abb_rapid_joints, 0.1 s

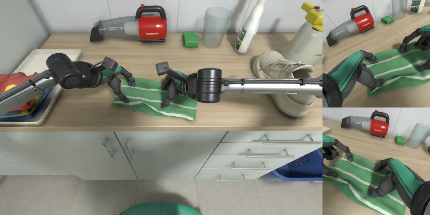R joints 89 45 -102 121 32 -56 111, 488 -12 897, 9 44 -89, 99 -11 4, 70, tips 15 2 124, 24 84 125, 6 90 125, -10 40 66, -21 39 60. L joints 48 57 -52 118 51 -54 55, 502 115 897, -2 -38 -92, -99 12 -3, 59, tips 15 -11 125, 24 -83 126, 6 -88 125, -10 -40 66, -21 -39 60. Torso joints 249. Base. Head 0 46. Camera 130 0 1293, 61 0 -80, 0 -100 0
T_ROB_R: MoveAbsJ [89.5,45.0,-101.5,120.6,31.6,-56.2,110.9], vmax, fine, tool0;
T_ROB_R: g_MoveTo 69.8;
T_ROB_R: Set_thumb [14.7,2.2,123.8];
T_ROB_R: Set_index [23.6,84.5,125.4];
T_ROB_R: Set_middle [6.1,89.5,125.0];
T_ROB_R: Set_ring [-9.7,40.2,66.1];
T_ROB_R: Set_little [-21.5,39.3,59.8];
T_ROB_L: MoveAbsJ [48.0,56.8,-52.2,117.6,50.5,-54.3,55.2], vmax, fine, tool0;
T_ROB_L: g_MoveTo 59.4;
T_ROB_L: Set_thumb [15.2,-11.2,124.6];
T_ROB_L: Set_index [23.7,-82.8,125.7];
T_ROB_L: Set_middle [6.2,-88.4,124.9];
T_ROB_L: Set_ring [-9.9,-40.0,66.3];
T_ROB_L: Set_little [-21.4,-39.0,59.6];
Set_torso [248.7];
Set_base [0.0,0.0,0.0];
Set_head [0.1,45.9];

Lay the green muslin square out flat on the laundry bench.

T_ROB_R: MoveAbsJ [89.3,44.8,-101.5,120.7,31.6,-56.5,111.1], vmax, fine, tool0;
T_ROB_R: g_MoveTo 77.6;
T_ROB_R: Set_thumb [14.9,-0.6,123.8];
T_ROB_R: Set_index [23.6,89.2,125.4];
T_ROB_R: Set_middle [5.7,96.0,125.4];
T_ROB_R: Set_little [-21.2,39.2,60.4];
T_ROB_L: MoveAbsJ [47.9,57.2,-52.1,117.9,50.7,-54.4,55.4], vmax, fine, tool0;
T_ROB_L: g_MoveTo 68.8;
T_ROB_L: Set_thumb [15.3,-5.0,124.5];
T_ROB_L: Set_index [23.7,-86.7,125.7];
T_ROB_L: Set_middle [5.7,-92.3,124.9];
T_ROB_L: Set_ring [-10.0,-40.1,66.6];
T_ROB_L: Set_little [-21.5,-39.1,59.1];
